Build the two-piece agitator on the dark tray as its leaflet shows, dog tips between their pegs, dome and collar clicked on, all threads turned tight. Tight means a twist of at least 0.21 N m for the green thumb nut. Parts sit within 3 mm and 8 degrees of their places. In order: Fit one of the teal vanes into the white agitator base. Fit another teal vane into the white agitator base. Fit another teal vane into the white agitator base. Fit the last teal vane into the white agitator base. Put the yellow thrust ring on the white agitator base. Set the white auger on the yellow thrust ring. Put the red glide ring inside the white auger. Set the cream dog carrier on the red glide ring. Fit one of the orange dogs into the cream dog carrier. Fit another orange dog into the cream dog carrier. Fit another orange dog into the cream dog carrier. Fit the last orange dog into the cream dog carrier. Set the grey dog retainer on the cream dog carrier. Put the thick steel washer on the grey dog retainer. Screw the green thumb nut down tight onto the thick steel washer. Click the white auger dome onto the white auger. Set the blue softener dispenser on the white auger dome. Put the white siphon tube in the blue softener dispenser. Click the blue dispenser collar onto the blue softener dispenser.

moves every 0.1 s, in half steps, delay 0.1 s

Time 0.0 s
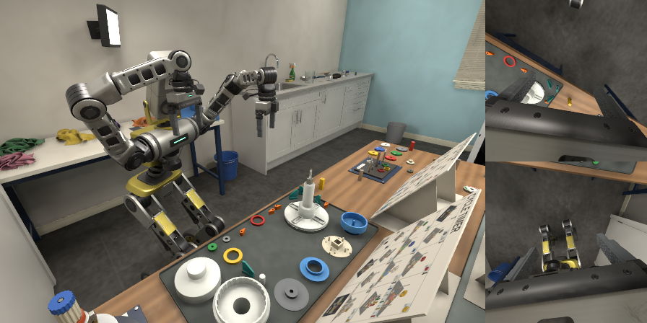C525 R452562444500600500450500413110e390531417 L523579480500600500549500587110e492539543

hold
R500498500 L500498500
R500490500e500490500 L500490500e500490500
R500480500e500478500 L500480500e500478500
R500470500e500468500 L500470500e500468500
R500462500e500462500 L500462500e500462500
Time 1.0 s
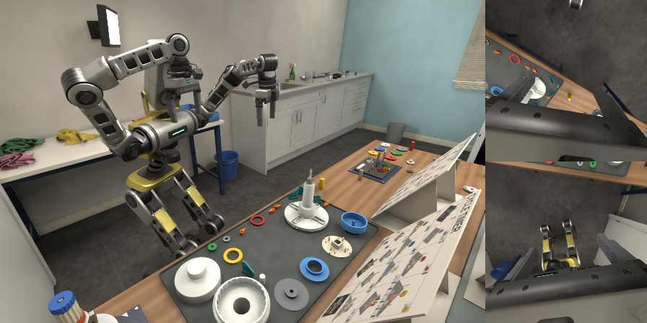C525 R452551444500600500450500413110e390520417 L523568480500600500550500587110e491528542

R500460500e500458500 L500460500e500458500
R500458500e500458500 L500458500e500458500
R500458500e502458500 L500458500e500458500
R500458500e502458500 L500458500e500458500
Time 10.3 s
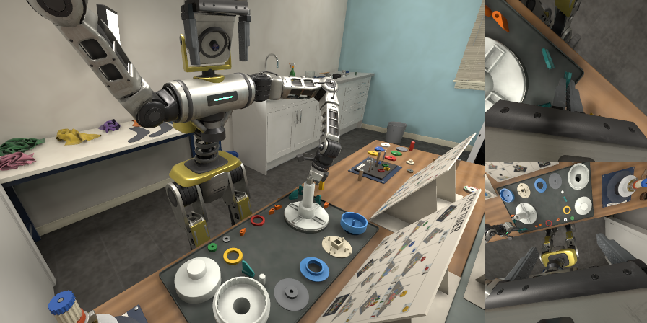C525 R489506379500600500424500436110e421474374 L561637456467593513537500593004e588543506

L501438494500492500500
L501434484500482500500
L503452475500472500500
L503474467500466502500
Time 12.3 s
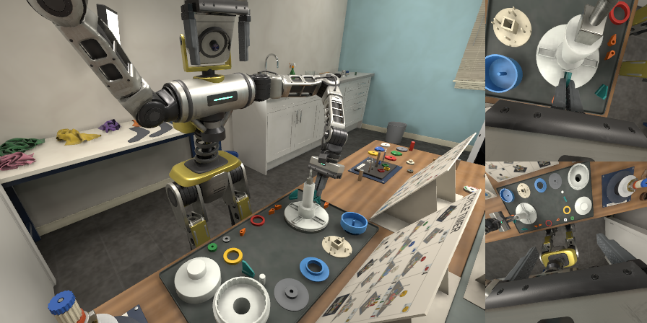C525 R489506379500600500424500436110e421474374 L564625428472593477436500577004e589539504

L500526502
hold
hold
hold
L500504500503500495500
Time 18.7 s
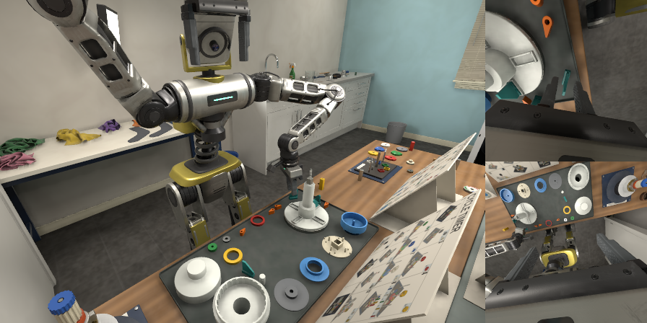C525 R489506379500600500424500436110e421474374 L547635450513599503479500598030e590549490

L500520500e498512498
L500506500e500502498
hold
hold
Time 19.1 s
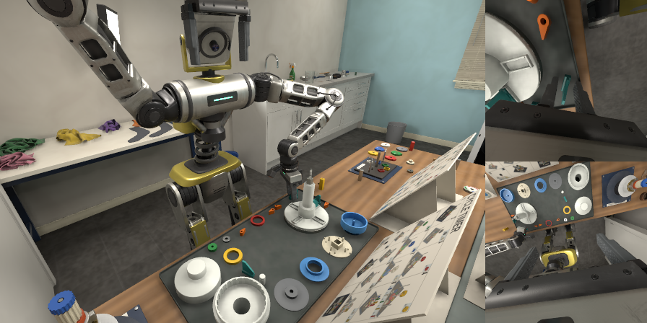C525 R489506379500600500424500436110e421474374 L547639450514599503479500598030e589552490

hold
L500500500500500500470
hold
hold
hold
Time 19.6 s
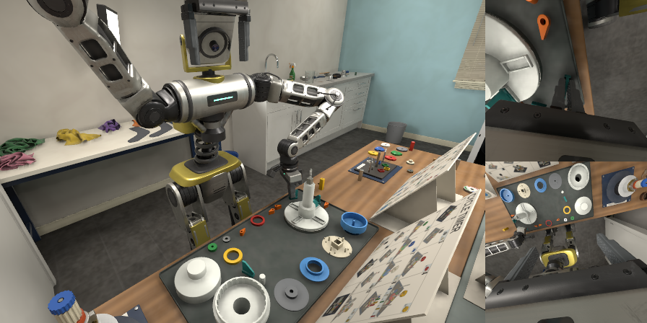C525 R489506379500600500424500436110e421474374 L547639450514599503479500598004e589551489

L500488500
L500466500
L497442497500498500500
L490424490500496500500
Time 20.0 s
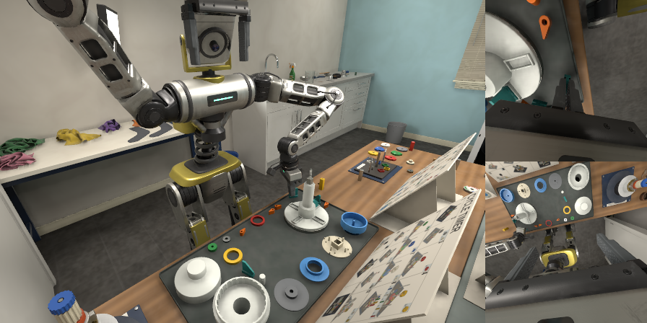C525 R489506379500600500424500436110e421474374 L547637450513599503479500598004e589550490

L473424469500488500500
L451442445500478500500
L443464424502472500500e488504378
L450480408502468500500e475506374
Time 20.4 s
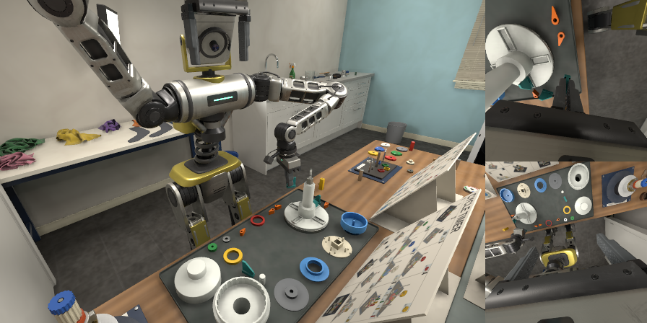C525 R489506379500600500424500436110e421474374 L541621443513599503470501595004e590546482

L477488401500466500500
L509490400498464500500
L533498407498468500500
L542510418498474500500
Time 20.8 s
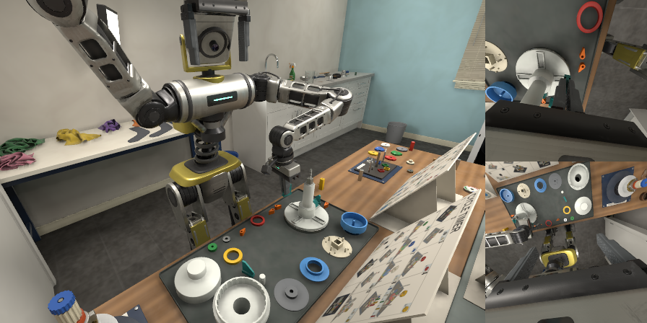C525 R489506379500600500424500436110e421474374 L535617425512599508450500587004e585546461

L535526442498482500500
L517542472
L505550493
L500548500
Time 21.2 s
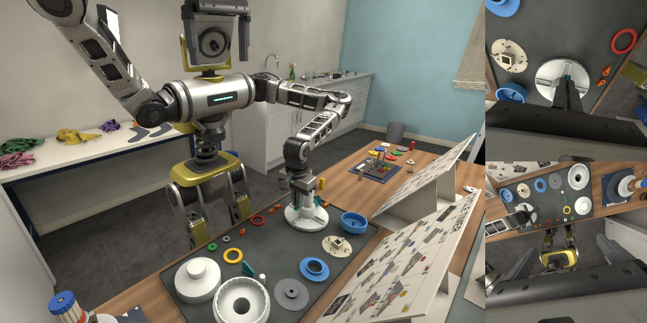C525 R489506379500600500424500436110e421474374 L543622410510599509435500576004e583549457

L500534502500500500500
L500516502
hold
hold
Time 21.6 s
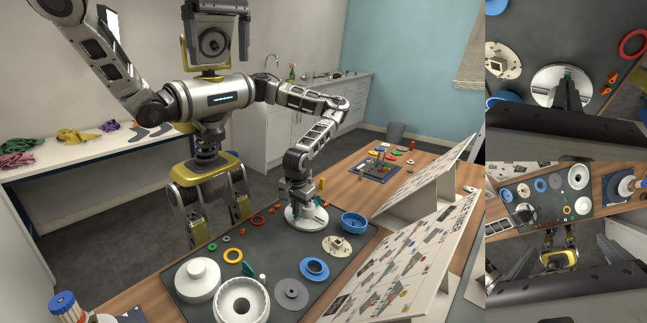C525 R489506379500600500424500436110e421474374 L543630410511599509435500576004e582553457

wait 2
L500506500
L498514498502500500500
L498516498
L500514500
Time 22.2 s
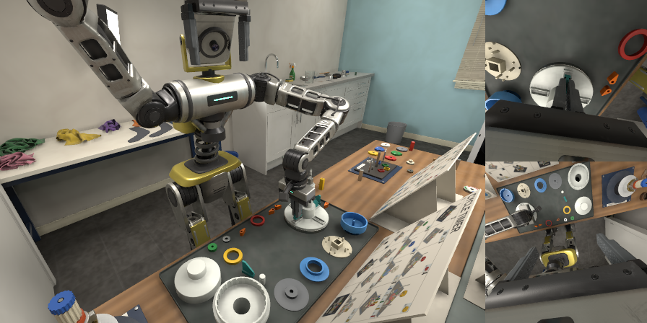C525 R489506379500600500424500436110e421474374 L543631410511599509436500576004e581554457

L500512502
L500512500
hold
L500502500
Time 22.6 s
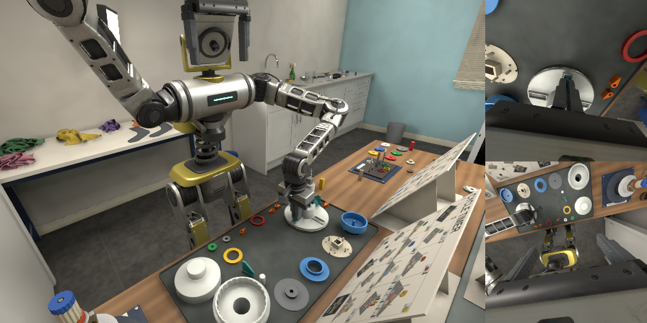C525 R489506379500600500424500436110e421474374 L543634410511599510436500576004e581555456

hold
hold
L500502500500500502516
hold
L500502500500500500500
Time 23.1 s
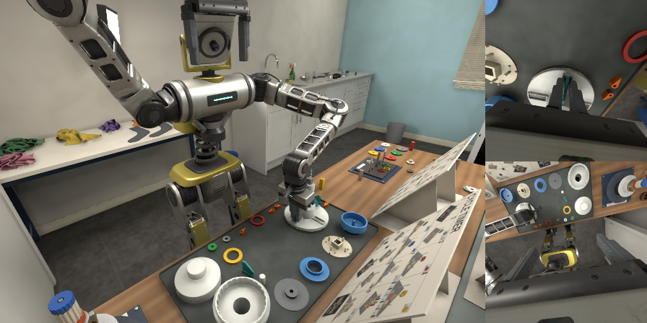C525 R489506379500600500424500436110e421474374 L543634410510599510436499577020e581555456

hold
L500488500
L500466500
L500446500500500500510
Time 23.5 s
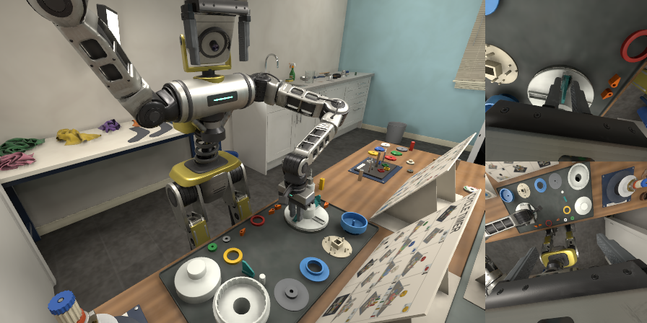C525 R489506379500600500424500436110e421474374 L543632410510599510436499577020e581555456

L500436500
L492446491500490500500
L482466481500476500500
L474486473500468500500e485496468
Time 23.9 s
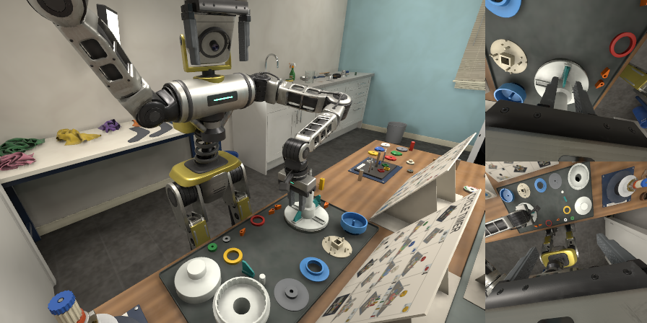C525 R489506379500600500424500436110e421474374 L541621409510599510432499573030e583549457

L471498467500464500500
L471502467500462500500
L471502467500462500500
L471502467500462500500
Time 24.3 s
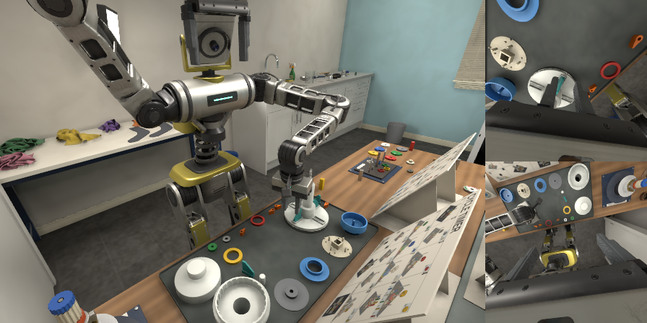C525 R489506379500600500424500436110e421474374 L535620402507599512414500552030e578550449

L470502465500462500500
L471502467500462500500
L469502468500462500500
L471502467498462500500
